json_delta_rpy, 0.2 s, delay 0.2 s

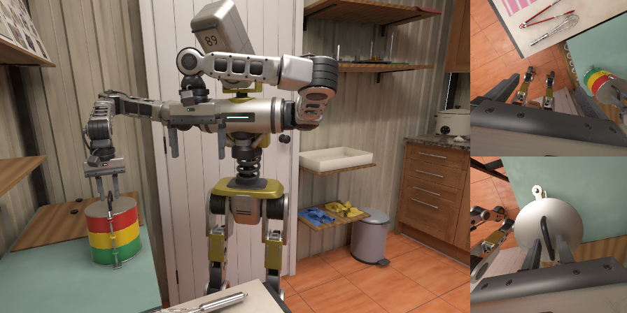R 329 -370 200, 0 0 -100, 60 -80 0, 30. L 402 -31 364, 0 0 -100, 0 -100 0, 110. Base. Camera 983 212 503, -94 -24 -23, -24 97 -3

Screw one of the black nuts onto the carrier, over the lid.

{"right": {"position": {"x": 0.4, "y": -0.6, "z": 25.9}}}
